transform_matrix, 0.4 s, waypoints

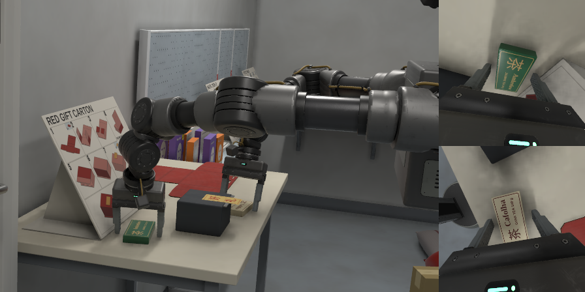R 516 -206 18, 5 31 -95, 99 -14 0, 81. L 695 93 17, 6 -31 -95, 98 18 0, 85. Base. Camera 254 1452 506, 19 -96 -20, -98 -21 7
right matrix: 0.135 0.990 0.045 0.516 0.941 -0.143 0.306 -0.206 0.310 0.001 -0.951 0.018; gripper: 0.081
left matrix: -0.174 0.983 0.062 0.695 0.934 0.184 -0.307 0.093 -0.313 0.005 -0.950 0.017; gripper: 0.085
base: 0.000 0.000 0.000

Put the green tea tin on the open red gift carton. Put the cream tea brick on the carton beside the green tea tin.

right matrix: 0.134 0.990 0.046 0.516 0.941 -0.142 0.306 -0.207 0.309 0.002 -0.951 0.017; gripper: 0.034
left matrix: -0.174 0.983 0.063 0.695 0.934 0.185 -0.307 0.093 -0.313 0.005 -0.950 0.017; gripper: 0.036
